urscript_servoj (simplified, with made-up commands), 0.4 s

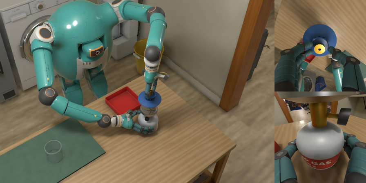R joints 76 38 -82 73 8 19 151, 587 68 45, 31 91 -27, 95 -32 1, 101, tips 0 -59 146, 12 58 147, -12 59 147. L joints 126 37 -99 57 -61 88 -9, 589 71 267, 1 0 -100, 62 -79 0, 39, tips 0 29 146, 12 -27 147, -12 -28 147. Torso joints 453. Base. Camera 1521 -653 1469, -57 40 -71, 55 84 3
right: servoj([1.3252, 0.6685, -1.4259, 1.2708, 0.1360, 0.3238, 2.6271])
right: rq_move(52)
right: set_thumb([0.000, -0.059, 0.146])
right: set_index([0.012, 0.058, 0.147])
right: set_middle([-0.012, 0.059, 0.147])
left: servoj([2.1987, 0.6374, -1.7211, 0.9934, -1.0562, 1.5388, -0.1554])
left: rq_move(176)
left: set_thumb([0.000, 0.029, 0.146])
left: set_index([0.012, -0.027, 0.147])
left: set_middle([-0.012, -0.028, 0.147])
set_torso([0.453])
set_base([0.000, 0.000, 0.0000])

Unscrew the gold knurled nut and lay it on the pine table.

right: servoj([1.3147, 0.6654, -1.4246, 1.2679, 0.1275, 0.3158, 2.6116])
right: rq_move(82)
right: set_thumb([0.000, -0.024, 0.145])
right: set_index([0.012, 0.032, 0.147])
right: set_middle([-0.012, 0.030, 0.147])
left: servoj([2.1554, 0.6404, -1.6223, 0.9975, -1.1417, 1.5827, -1.0139])
left: rq_move(195)
left: set_thumb([0.000, 0.025, 0.145])
left: set_index([0.012, -0.024, 0.146])
left: set_middle([-0.012, -0.024, 0.146])
set_base([0.000, 0.000, -0.0002])
